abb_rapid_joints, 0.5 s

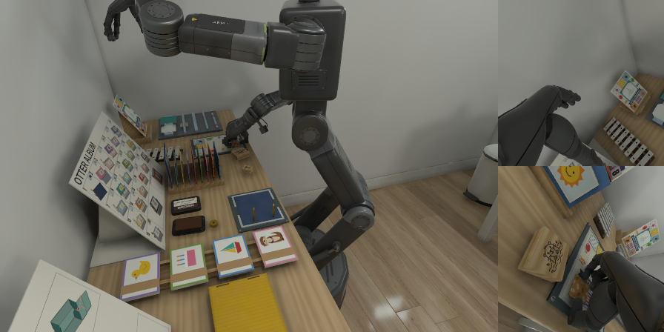R joints -2 29 -60 125 -27 -83 36, 264 -111 810, 15 -35 -93, 93 37 1, 20, tips 17 22 107, 17 70 108, 6 45 66, -10 41 58, -22 41 53. L joints 99 11 -66 75 60 -95 55, 562 -5 1268, 1 -5 -100, -100 6 -1, 96, tips 15 12 123, 21 -106 124, 4 -106 125, -13 -107 122, -28 -104 102. Torso joints 384. Base. Camera 30 986 1419, 14 -83 -54, -99 -13 -5
T_ROB_R: MoveAbsJ [-1.7,29.0,-59.7,125.0,-27.2,-82.8,35.6], vmax, fine, tool0;
T_ROB_R: g_MoveTo 20.4;
T_ROB_R: Set_thumb [16.9,21.9,106.8];
T_ROB_R: Set_index [17.3,69.9,108.3];
T_ROB_R: Set_middle [6.3,44.7,65.6];
T_ROB_R: Set_ring [-9.8,41.5,58.2];
T_ROB_R: Set_little [-21.5,41.1,53.2];
T_ROB_L: MoveAbsJ [98.7,10.6,-65.8,75.0,60.0,-94.6,55.2], vmax, fine, tool0;
T_ROB_L: g_MoveTo 96.0;
T_ROB_L: Set_thumb [15.1,12.0,123.1];
T_ROB_L: Set_index [21.1,-105.7,124.2];
T_ROB_L: Set_middle [4.0,-106.3,125.3];
T_ROB_L: Set_ring [-12.5,-106.9,121.6];
T_ROB_L: Set_little [-28.1,-104.4,102.2];
Set_torso [384.4];
Set_base [0.0,0.0,0.0];

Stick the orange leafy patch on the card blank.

T_ROB_R: MoveAbsJ [-1.6,28.8,-59.7,124.5,-27.1,-82.5,35.6], vmax, fine, tool0;
T_ROB_R: g_MoveTo 5.2;
T_ROB_R: Set_thumb [16.6,24.2,105.5];
T_ROB_R: Set_index [18.0,64.6,106.6];
T_ROB_R: Set_middle [6.3,44.7,65.5];
T_ROB_R: Set_ring [-9.9,41.6,57.9];
T_ROB_R: Set_little [-21.1,40.3,53.7];
